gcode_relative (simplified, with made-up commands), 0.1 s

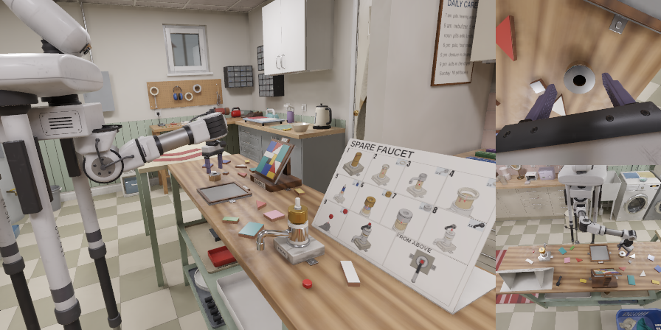R 618 450 58, 0 1 -100, -74 -67 -1, 78. Base. Camera 465 -913 439, 22 94 -26, 97 -24 -6

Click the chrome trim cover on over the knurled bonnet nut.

G91 G1 X-1.0 Y0.5 Z-4.2
